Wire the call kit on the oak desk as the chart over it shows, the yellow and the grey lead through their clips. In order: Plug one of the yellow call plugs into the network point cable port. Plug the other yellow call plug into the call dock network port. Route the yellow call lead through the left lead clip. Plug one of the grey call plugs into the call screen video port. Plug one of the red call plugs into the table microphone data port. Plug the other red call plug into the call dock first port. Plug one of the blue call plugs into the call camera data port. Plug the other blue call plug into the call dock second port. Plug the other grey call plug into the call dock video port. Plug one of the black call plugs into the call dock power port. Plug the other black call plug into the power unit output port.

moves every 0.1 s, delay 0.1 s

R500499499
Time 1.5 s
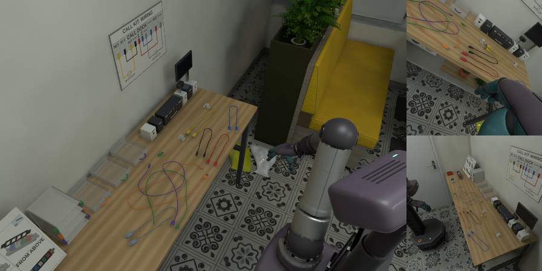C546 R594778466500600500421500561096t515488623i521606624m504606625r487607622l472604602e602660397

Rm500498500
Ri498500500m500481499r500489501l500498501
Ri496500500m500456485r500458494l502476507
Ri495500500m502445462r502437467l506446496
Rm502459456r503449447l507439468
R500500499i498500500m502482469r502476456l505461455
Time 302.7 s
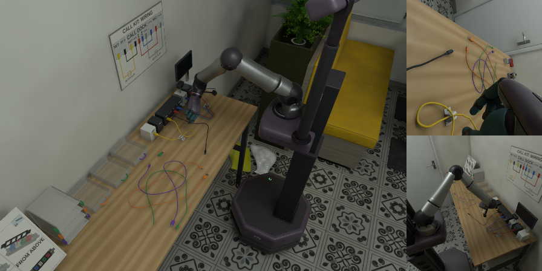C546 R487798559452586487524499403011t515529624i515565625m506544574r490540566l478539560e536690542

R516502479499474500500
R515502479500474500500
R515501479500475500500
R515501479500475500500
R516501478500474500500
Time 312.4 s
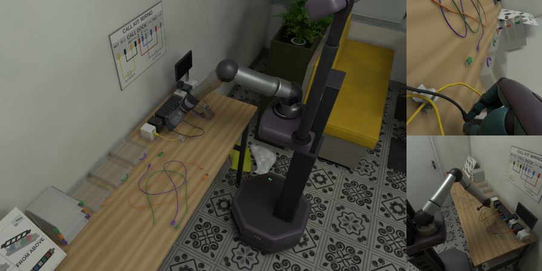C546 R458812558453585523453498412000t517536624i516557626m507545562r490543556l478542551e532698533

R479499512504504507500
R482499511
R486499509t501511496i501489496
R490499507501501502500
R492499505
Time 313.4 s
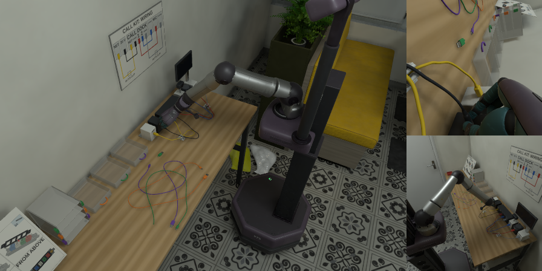C546 R449812562449582527449497414000t518536624i516557626m507545562r490543556l478542551e530702535

Rt499517494i503482493
Rt500519493i504480492
Rt499520492i504478491
Rt500525489i503473487
R499500502502496499500t502530486i500468483
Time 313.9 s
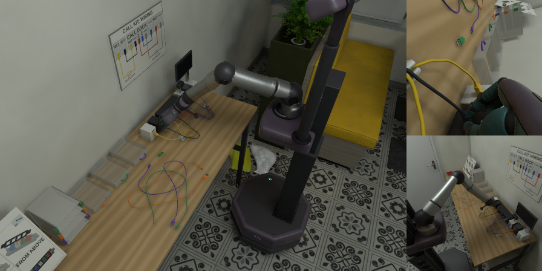C546 R449812563449582528449498414000t515537623i518556626m507545562r490543556l478542551e530702535

R497499504505493498500t505530486i504467482
R495499506507489497500t506531485
R494499507507488496500
R493499507507489497500
R493499507506491497500
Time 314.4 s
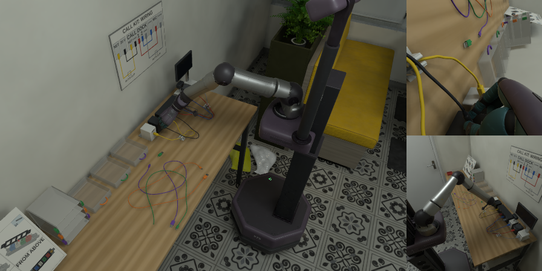C546 R448812563449582527461506408000t517538623i517557626m507545562r490543556l478542551e529704535

R495499507505494498500
Rt501530486i506466482
hold
hold
hold
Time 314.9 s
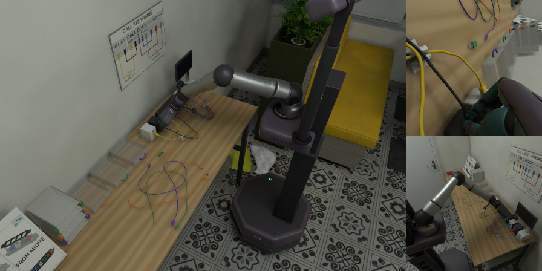C546 R447812564449582527466510406000t518538623i516557626m507545562r490543556l478542551e529705535

R497499505500501501500
R497499504
R498499503498504502500
R499499502497506503500
R501499500496508503500
R503499499497507503500
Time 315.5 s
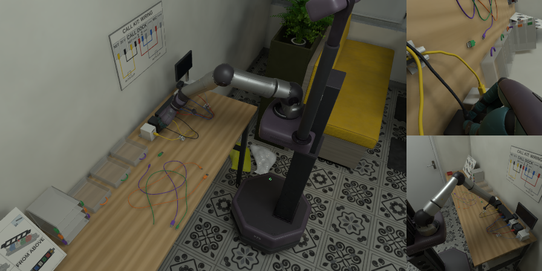C546 R447812564449582527462507408000t517538624i516557626m507545562r490543556l478542551e529705535

R503499499497505502500
hold
R502499500499502501500
Rt502523490i505473487
Rt500515494i503480492
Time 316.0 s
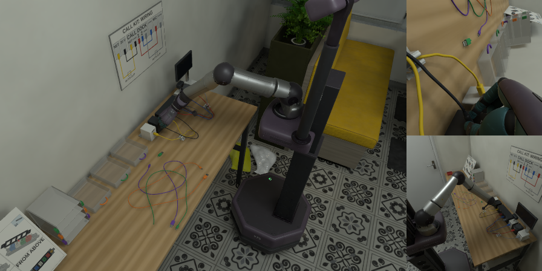C546 R448812563449582528457504410000t515537624i516557626m507545562r490543556l478542551e530704535

Rt501514495i503482493
hold
hold
R501498500
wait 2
Rt501508498i502491497
Rt500501500i500501500
Rt500498500i500502500
Rt500496500i499504500
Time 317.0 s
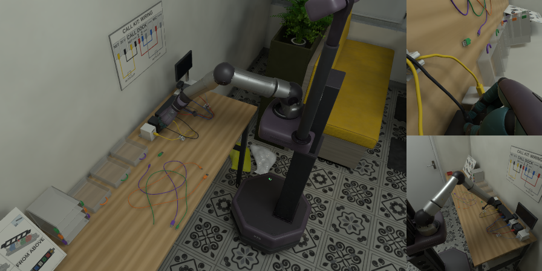C546 R448812563449581528457504410002t515535624i516558627m507545562r490543556l478542551e530704535

Rt500493500i499508499m500500502r500499502l500499501
Ri499506499m500497504r500496504l501498505
Rt500499500i499503499m500500506r500499505l500499504
Rm500498506r500499503l501498504
Ri500499500m500500507r500501504l500499504
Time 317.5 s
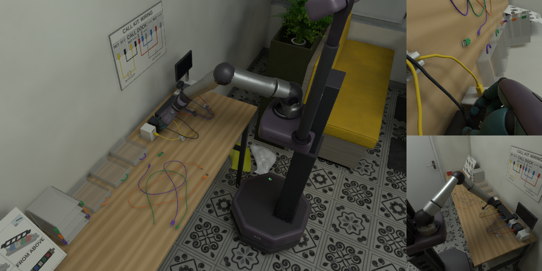C546 R448812563449581528457504410009t515530624i515564625m507544568r490541560l478540555e530703535

Rl501499504
Rm499501504r500501503
Rr500500502
Rl500500501
Rr500499501
Rr500499501
R503494499t500492500i500507500
R506485498e505490493
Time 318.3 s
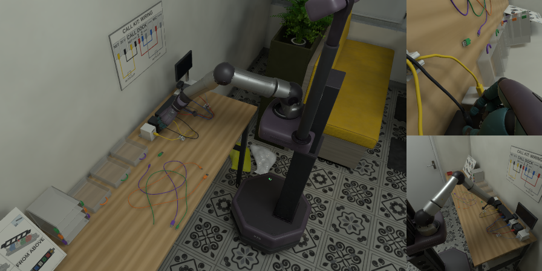C546 R448812563449582528457504410009t515530624i515564625m506543574r490541565l479539559e530703535

R512475495499500500500r500500501
R520468491497501498500
R530465489495502497500
R542464491492504495500
R549467503492505495500
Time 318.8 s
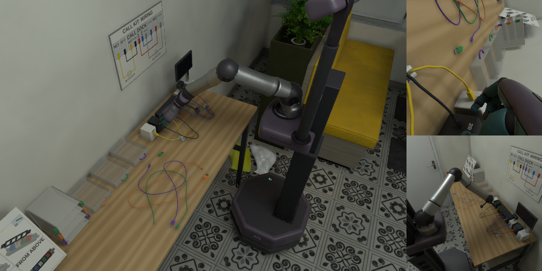C546 R454802560451583526456502410020t515523624i515571625m506544574r490540566l479539560e536692532

R551473521494505495500
R550479538496504496500
R549483549497504497500e511482520
R548484552498504498500
R548484553498505498500
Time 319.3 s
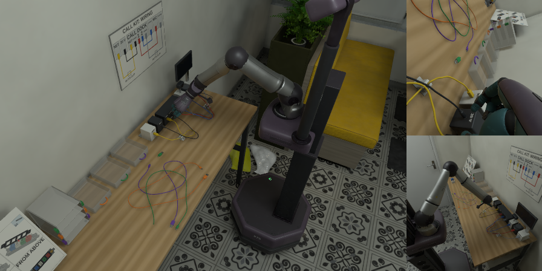C546 R473793571457587523450498413020t515523624i515571625m506544574r490540566l479539560e542681538

R548484553499504498500
R548484553499505498500
R548484553499504498500
R548484553499504498500
R546484551499504498500
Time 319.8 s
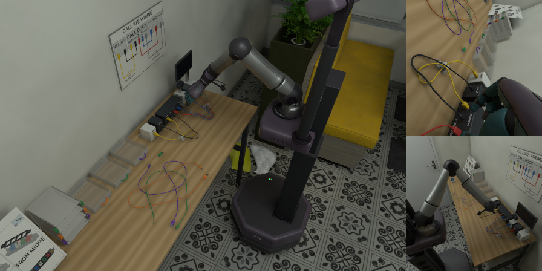C546 R491786591460589524445498416020t515523624i515571625m506544574r490540566l479539560e547677548

R543486547499504498500e506498524
R536488539499503498500
R528491530
R518494520499502499500
R511496512
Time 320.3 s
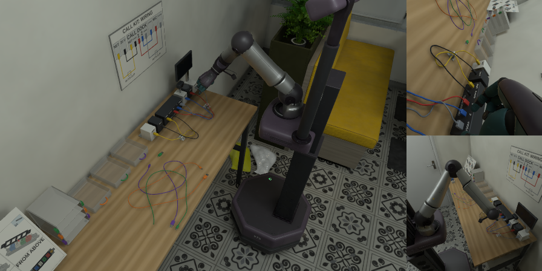C546 R506782608463590524442498419020t515523624i515571625m506544574r490540566l479539560e549676556

hold
hold
hold
hold
hold
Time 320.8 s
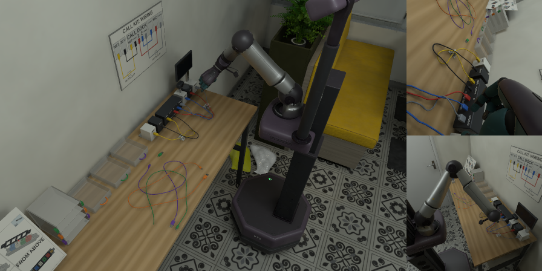C546 R508781610464590524441498420020t515523624i515571625m506544574r490540566l479539560e549676557

hold
hold
hold
hold
hold
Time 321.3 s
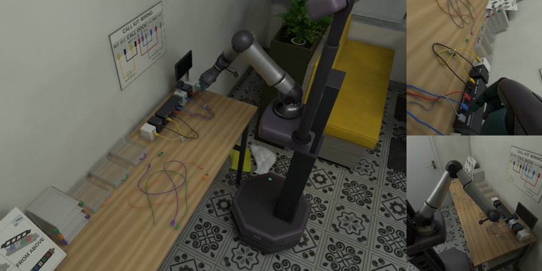C546 R507781610464590524441498420020t515523624i515571625m506544574r490540566l479539560e549676557

done
